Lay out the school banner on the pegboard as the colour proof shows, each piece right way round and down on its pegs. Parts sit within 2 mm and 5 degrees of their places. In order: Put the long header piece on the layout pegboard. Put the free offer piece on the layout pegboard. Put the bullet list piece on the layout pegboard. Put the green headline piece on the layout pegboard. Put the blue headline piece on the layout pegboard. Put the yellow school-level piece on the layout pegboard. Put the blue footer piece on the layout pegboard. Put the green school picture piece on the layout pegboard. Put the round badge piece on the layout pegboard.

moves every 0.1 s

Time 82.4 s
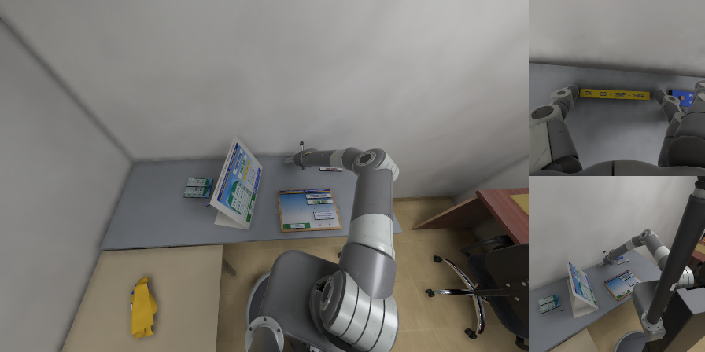C556 R553746446495579561600500509134t500421676i530624657m500578678r470625657e583623338

hold
R500501499
hold
Rt500505500m500496500
Rt500506500m500495500
hold
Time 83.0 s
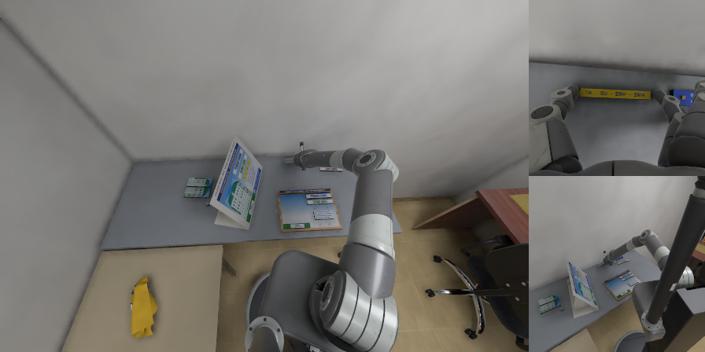C556 R552746446494579561600500509130t500423676i530624657m500576678r470625657e583623338

Rm500495500
Rm500495500
Rm500495500
Rt500503500m500494500
Rt500499500m500498500
Rt500502501i500497503m500494501r500496503
Ri500494505r500493506
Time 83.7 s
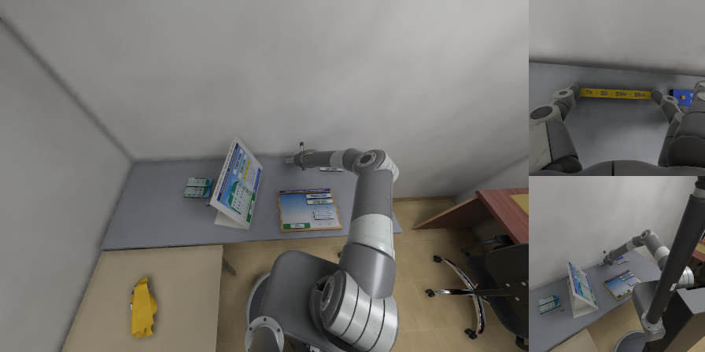C556 R553746446495579561600500509123t500424676i530624658m500571678r470623658e583623338

Rt500505501i500493506m500494501r500493506
Ri500492506r500493505
Ri500492506r500492506
hold
hold
